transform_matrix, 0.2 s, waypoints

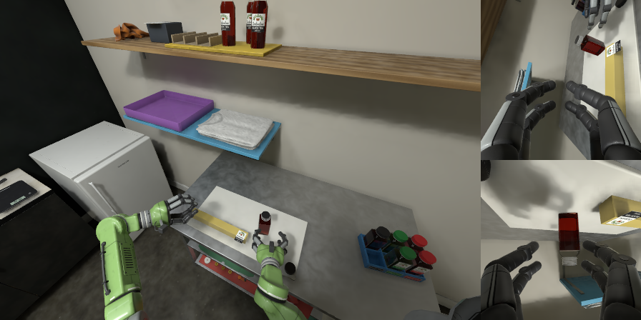R 464 -130 125, 85 -17 -50, 19 98 0, 67, tips 19 -42 146, 18 42 147, -18 42 146, -18 -42 146. L 542 171 238, 46 -86 -22, -34 6 -94, 15, tips 19 15 147, 18 -15 146, -18 -15 146, -18 15 146. Base. Camera 131 -3 824, 76 -2 -65, -3 -100 0
right matrix: -0.494 0.192 0.848 0.464 0.097 0.981 -0.165 -0.130 -0.864 0.001 -0.503 0.125; gripper: 0.067; thumb: 0.019 -0.042 0.146; index: 0.018 0.042 0.147; middle: -0.018 0.042 0.146; ring: -0.018 -0.042 0.146
left matrix: -0.819 -0.340 0.462 0.542 -0.509 0.056 -0.859 0.171 0.266 -0.939 -0.219 0.238; gripper: 0.015; thumb: 0.019 0.015 0.147; index: 0.018 -0.015 0.146; middle: -0.018 -0.015 0.146; ring: -0.018 0.015 0.146
base: 0.000 0.000 0.000

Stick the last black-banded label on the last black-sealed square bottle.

right matrix: -0.490 0.191 0.851 0.457 0.092 0.982 -0.168 -0.130 -0.867 -0.004 -0.498 0.129; gripper: 0.068; thumb: 0.019 -0.041 0.146
left matrix: -0.822 -0.332 0.464 0.534 -0.510 0.063 -0.858 0.172 0.256 -0.941 -0.221 0.242; thumb: 0.019 0.016 0.146; index: 0.018 -0.015 0.147; middle: -0.018 -0.015 0.147; ring: -0.018 0.015 0.147
base: -0.043 0.005 -0.060
